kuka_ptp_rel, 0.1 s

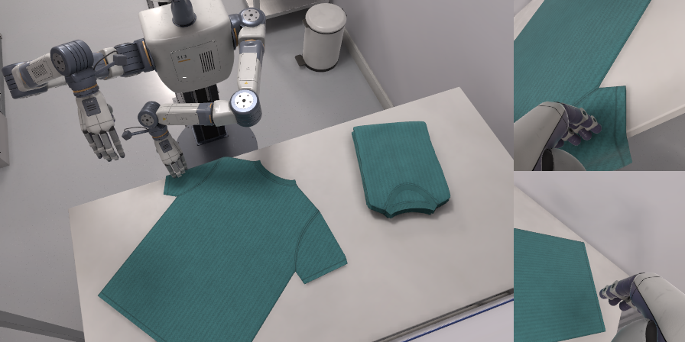R joints 140 56 -92 98 -82 98 -138, 479 -284 445, 0 0 -100, 100 0 0, 96, tips 15 -12 123, 21 106 124, 4 106 125, -13 107 122, -28 104 102. L joints 85 -18 -96 94 61 -101 121, 357 -204 34, -14 -2 -99, -98 -17 14, 86, tips 15 4 125, 21 -97 126, 4 -97 125, -12 -98 122, -28 -98 106. Torso joints 596. Base. Camera 1152 -85 1333, -45 12 -89, 32 95 -4

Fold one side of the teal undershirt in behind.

R: PTP_REL {A1 0.06, A2 -0.11, A3 0.02, A4 -0.20, A5 0.04, A6 0.08, A7 -0.08}
L: PTP_REL {A1 -0.37, A2 0.04, A3 0.15, A4 -0.01, A5 -0.36, A6 -0.24, A7 -0.16}
L: GRIP(86.4)
SET_torso({t1 -1.1})
